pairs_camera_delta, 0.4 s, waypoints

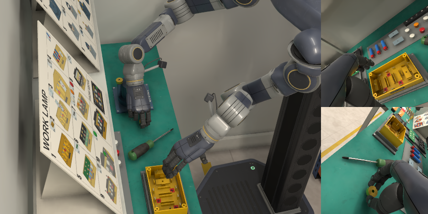R -61 47 1855, -3 71 70, 24 69 -69, 17, tips 15 31 124, 24 62 125, 6 62 124, -10 43 56, -22 42 51. L 72 167 1552, -3 71 70, 96 -17 21, 96, tips 15 12 123, 21 -106 124, 4 -106 125, -13 -107 122, -28 -104 102. Base. Camera 2146, 3 -71 -70

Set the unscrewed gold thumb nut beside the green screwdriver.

R: position x=-1 y=+6 z=+8 rotation rx=+0.3 ry=+0.2 rz=+0.4 grip=-15 thumb thumb_x=+1 thumb_y=+9 thumb_z=-2 index index_x=-1 index_y=-8 index_z=-2 middle middle_x=+0 middle_y=-3 middle_z=-1 ring ring_x=+0 ring_y=+0 ring_z=+0 little little_x=+0 little_y=+0 little_z=+0 | L: position x=+0 y=+0 z=+0 | base forward=+0 left=+0 turn_left=+0.0
